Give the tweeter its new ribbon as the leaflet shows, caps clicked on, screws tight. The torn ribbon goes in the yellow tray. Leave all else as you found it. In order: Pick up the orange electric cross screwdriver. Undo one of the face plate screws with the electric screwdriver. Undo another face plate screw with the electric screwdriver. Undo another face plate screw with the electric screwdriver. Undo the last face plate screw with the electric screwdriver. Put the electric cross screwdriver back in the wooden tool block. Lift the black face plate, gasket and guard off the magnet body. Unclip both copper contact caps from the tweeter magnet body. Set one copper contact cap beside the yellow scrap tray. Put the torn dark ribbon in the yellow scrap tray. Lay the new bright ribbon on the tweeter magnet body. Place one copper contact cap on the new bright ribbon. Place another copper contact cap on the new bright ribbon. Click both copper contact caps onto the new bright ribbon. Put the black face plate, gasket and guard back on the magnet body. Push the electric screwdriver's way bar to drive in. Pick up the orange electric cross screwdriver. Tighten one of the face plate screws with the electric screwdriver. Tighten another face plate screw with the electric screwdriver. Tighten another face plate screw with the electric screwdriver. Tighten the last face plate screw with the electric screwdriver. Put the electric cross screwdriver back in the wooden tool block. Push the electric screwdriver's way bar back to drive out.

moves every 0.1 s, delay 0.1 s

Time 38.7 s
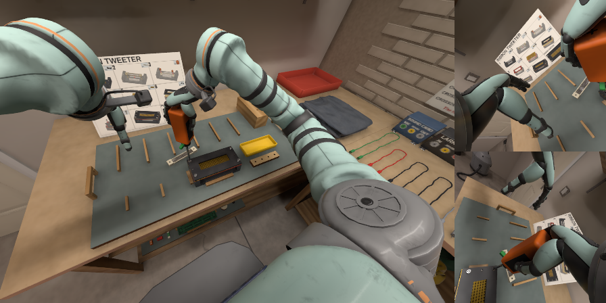C550 R478566329498600499403499524036t515514604i517563605m503562605e560565334 L448561313500600500552500414081t513510603i518411604m503410605e400518249

hold
hold
R501507500
hold
R500507500
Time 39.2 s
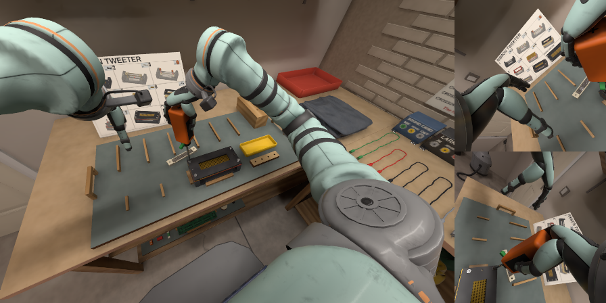C550 R478566329498600499403499524036t515514604i517563605m503562605e560564334 L448561313500600500552500414081t513510603i518411604m503410605e400518249

hold
hold
hold
hold
hold
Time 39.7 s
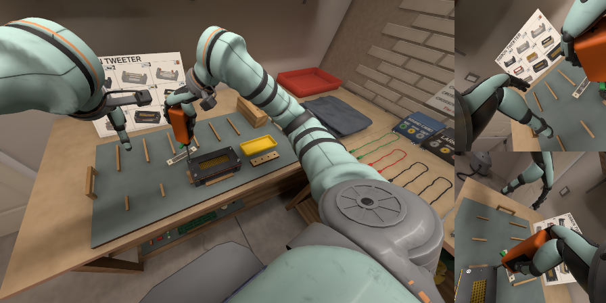C550 R478565329498600499403498524036t515514604i517563605m503562605e560564334 L448561313500600500552500414081t513510603i518411604m503410605e400518249

hold
hold
hold
hold
hold
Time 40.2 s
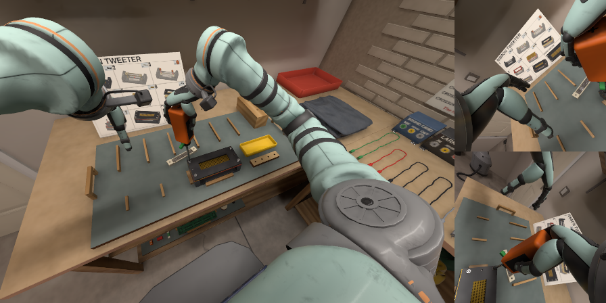C550 R478565329498600499403498524036t515514604i517563605m503562605e560564334 L448561313500600500552500414081t513510603i518411604m503410605e400518249

hold
hold
hold
hold
hold
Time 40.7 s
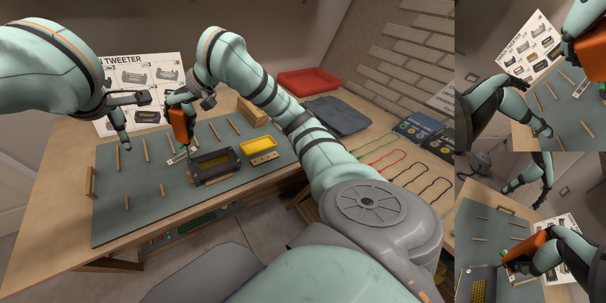C550 R478565329498600499403498524036t515514604i517563605m503562605e560564334 L448561313500600500552500414081t513510603i518411604m503410605e400518249

hold
R500499500
R500491499e496495501
R500484498
R502479498501500500500
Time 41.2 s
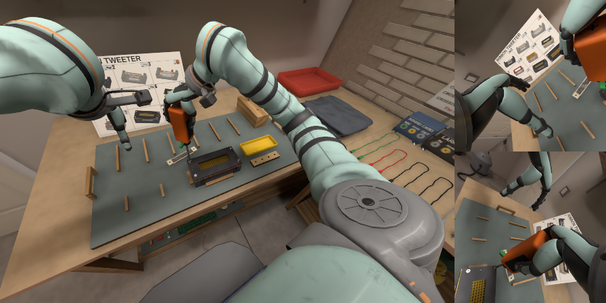C550 R478563328499600499403499524036t515514604i517563605m503562605e560563333 L449561313500600500552500414081t513510603i518411604m503410605e400518248

R512484507501503500500
R523491518500506500500
R531494527500507500500e526502496
R535494532500508500500e528503494
R537495533500509500500e527501493
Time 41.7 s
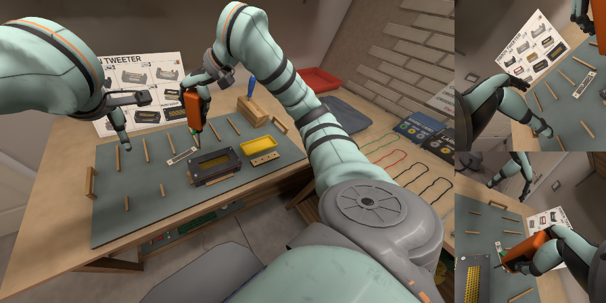C550 R489558338498600499405499532036t515514604i517563605m503562605e568558333 L449561313500600500552500414081t513510603i518411604m503410605e400518248

R537494533500509499500
R536494532501509499500
R536493532501509499500e520499492
R536494533500509499500e516501493
R535495534500510500500e513500494
